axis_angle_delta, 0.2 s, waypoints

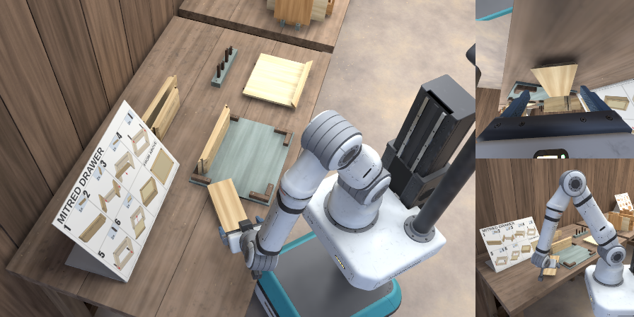R 387 -99 61, -16 -73 -66, 98 -18 -3, 102. Base. Camera 742 461 1303, -30 -50 -81, -88 48 3

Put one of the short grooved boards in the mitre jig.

position: 0.4 0.4 -1.8; rotation: -0.32 0.01 0.95 1.6
base: 0.1 0.0 0.0
